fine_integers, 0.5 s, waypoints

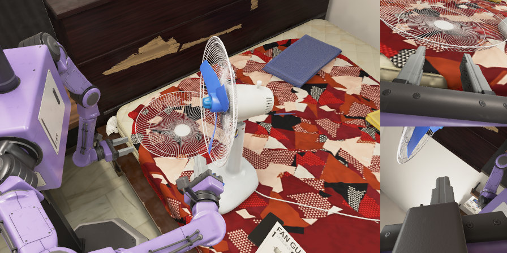R 510 -167 568, 7 99 -10, -74 -2 -68, 0. L 232 365 68, 91 36 -20, 37 -93 1, 58. Base. Camera 453 -767 1361, 4 68 -73, 99 -13 -6
50956,-16652,56832,-15383,7352,5645,0,23243,36525,6756,-22257,-4317,-18203,5785,0,0,0

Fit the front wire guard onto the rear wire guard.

50944,-16649,56829,-15384,7352,5646,95,26054,37454,6139,-22325,-4303,-18100,2311,1,-1,0
